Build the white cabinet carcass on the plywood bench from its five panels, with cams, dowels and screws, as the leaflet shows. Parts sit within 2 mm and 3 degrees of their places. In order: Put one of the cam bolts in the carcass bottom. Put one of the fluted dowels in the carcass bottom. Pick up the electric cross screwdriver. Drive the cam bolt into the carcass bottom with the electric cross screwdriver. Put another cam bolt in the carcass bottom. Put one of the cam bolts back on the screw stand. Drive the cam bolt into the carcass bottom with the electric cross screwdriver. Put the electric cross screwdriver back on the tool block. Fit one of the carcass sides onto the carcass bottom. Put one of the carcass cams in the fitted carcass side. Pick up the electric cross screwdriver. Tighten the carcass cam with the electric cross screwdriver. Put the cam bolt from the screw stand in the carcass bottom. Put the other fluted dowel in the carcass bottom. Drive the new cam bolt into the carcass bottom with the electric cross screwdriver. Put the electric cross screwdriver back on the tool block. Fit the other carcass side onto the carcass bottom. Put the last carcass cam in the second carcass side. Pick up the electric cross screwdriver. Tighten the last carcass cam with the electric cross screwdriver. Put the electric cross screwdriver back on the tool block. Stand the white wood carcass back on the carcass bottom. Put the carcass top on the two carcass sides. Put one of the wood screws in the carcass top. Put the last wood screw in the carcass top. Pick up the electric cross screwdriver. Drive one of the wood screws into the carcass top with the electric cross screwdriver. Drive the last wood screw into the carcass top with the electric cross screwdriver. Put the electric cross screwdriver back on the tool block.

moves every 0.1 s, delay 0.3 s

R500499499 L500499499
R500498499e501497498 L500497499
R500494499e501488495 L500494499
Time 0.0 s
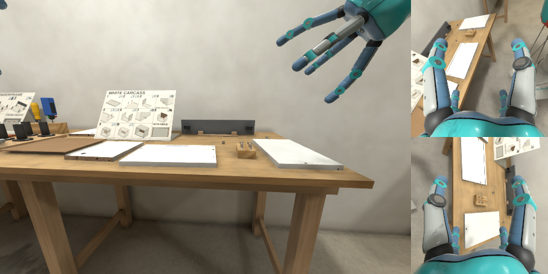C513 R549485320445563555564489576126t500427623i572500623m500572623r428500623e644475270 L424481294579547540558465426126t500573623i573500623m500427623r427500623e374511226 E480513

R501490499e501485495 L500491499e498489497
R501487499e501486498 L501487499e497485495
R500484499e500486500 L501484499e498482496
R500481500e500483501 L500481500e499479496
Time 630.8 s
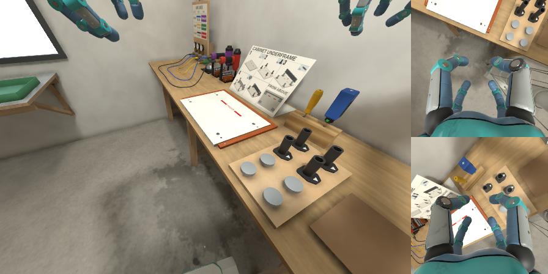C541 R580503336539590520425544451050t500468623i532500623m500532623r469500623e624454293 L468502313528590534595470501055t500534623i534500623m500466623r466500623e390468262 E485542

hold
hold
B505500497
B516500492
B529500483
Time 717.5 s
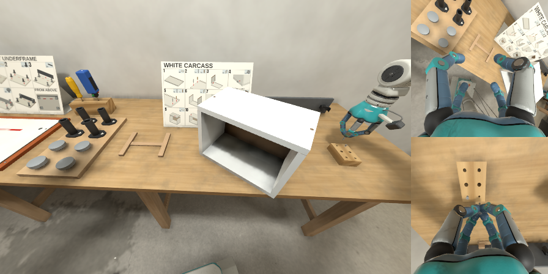C541 R632582345500600500437500578000t500494622i507500622m500507622r494500622e630490285 L409511302509582557512442581070t500541623i542500623m500458623r459500623e364446215 E485542

R462468481499492501500
R461468481500492501500
R461469480500491500500
R461469480499491500500
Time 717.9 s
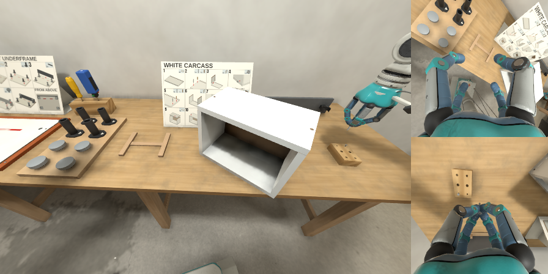C541 R619566339500600500430500571000t500494622i507500622m500507622r494500622e637476280 L409511302509582557512442581070t500541623i542500623m500458623r459500623e364446215 E485542

R462468481499491501500
R461468480500491501500
R462468480500492500500
R462469481499492500500i492500496m501490494
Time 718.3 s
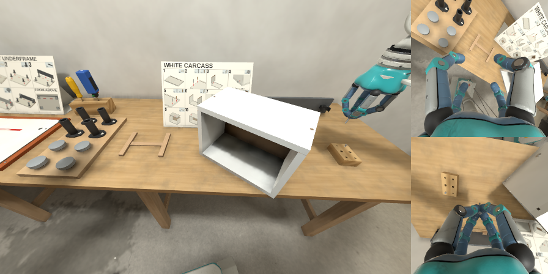C541 R603553331501600500421500562000t500494622i507500622m500507622r494500622e639467277 L409511302509582557512442581070t500541623i542500623m500458623r459500623e364446215 E485542

R460471483499492501500e494493509
R457474485500491501500
R453479487500491500500
R453487489499492500500
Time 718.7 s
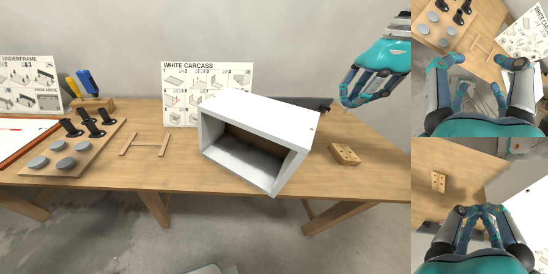C541 R586539322500600500414500551000t500494622i507500622m500507622r494500622e639463277 L409511302509582557512442581070t500541623i542500623m500458623r459500623e364446215 E485542

R460499492499494501500
R470510495500495501500
R483516496500497500500
R494516498t500507496m501490494
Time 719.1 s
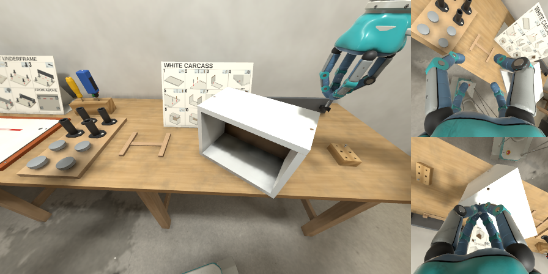C541 R567532317500600500408500540000t500494622i507500622m500506622r494500622e633465286 L409511302509582557512442581070t500541623i542500623m500458623r459500623e364446215 E485542

R499510499
Rm501490494r508500496
Rm501490494
Rm501490494
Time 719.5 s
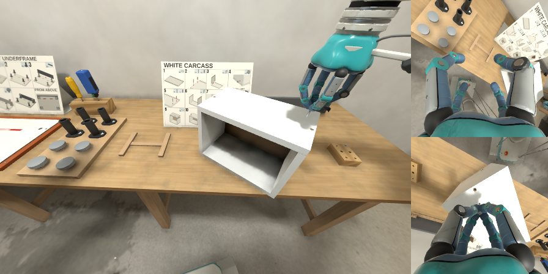C541 R560539316500600500407500537000t500494622i507500622m500506622r494500622e627471292 L409511302509582557512442581070t500541623i542500623m500458623r459500623e364446215 E485542

Rm501490494
R503500497498500500500m501490494
R506502495495500499500m502490494
R507503495494500499500m502490494
